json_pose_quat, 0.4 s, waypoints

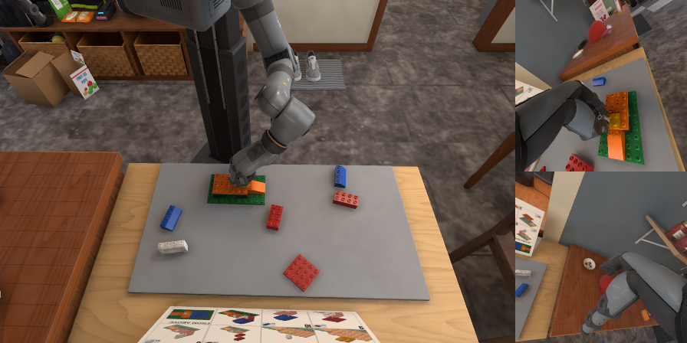R 526 43 476, 0 0 -100, 100 0 0, 96, tips 17 -13 122, 29 106 123, 6 107 125, -18 107 121. L 386 391 84, 3 -9 -99, -80 60 -8, 5, tips 17 -36 123, 25 -59 124, 6 -57 124, -14 -43 56. Base. Camera 768 633 743, -51 -27 -81, -45 89 -2
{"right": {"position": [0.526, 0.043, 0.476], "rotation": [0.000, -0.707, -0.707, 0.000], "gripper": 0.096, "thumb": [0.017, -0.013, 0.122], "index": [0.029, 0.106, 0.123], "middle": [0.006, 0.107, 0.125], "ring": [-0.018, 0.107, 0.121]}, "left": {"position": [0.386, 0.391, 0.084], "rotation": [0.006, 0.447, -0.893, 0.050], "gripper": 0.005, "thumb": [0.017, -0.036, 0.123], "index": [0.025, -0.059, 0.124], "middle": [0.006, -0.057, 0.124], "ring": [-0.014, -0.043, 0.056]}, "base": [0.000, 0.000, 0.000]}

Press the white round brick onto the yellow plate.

{"left": {"position": [0.385, 0.391, 0.080], "rotation": [-0.021, 0.446, -0.894, 0.036], "gripper": 0.000, "thumb": [0.019, -0.057, 0.114], "index": [0.024, -0.046, 0.119], "middle": [0.006, -0.046, 0.119], "ring": [-0.013, -0.043, 0.056]}}
